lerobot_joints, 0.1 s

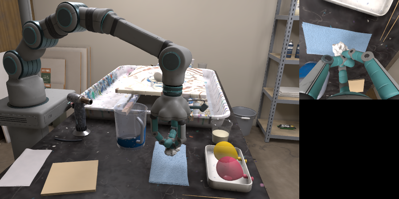R joints 14 46 10 55 -4 70 94, 685 -261 78, -3 -7 -100, -28 -96 7, 12, tips 0 6 155, 8 -18 167, -8 -21 168. Camera 732 -948 486, -15 93 -33, 99 16 1
{"j1.pos": 14.4, "j2.pos": 46.0, "j3.pos": 10.0, "j4.pos": 54.9, "j5.pos": -4.3, "j6.pos": 69.7, "j7.pos": 93.7, "grip.pos": 7, "thumb_x.pos": 0.0, "thumb_y.pos": 6.5, "thumb_z.pos": 155.3, "index_x.pos": 7.9, "index_y.pos": -17.6, "index_z.pos": 167.3, "middle_x.pos": -7.7, "middle_y.pos": -20.7, "middle_z.pos": 167.7}

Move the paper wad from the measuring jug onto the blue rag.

{"j1.pos": 14.4, "j2.pos": 46.6, "j3.pos": 11.0, "j4.pos": 55.5, "j5.pos": -4.4, "j6.pos": 67.2, "j7.pos": 93.8, "grip.pos": 6, "thumb_x.pos": 0.0, "thumb_y.pos": -3.3, "thumb_z.pos": 164.6, "index_x.pos": 25.8, "index_y.pos": 6.0, "index_z.pos": 24.5, "middle_x.pos": -28.2, "middle_y.pos": 4.8, "middle_z.pos": 25.2}
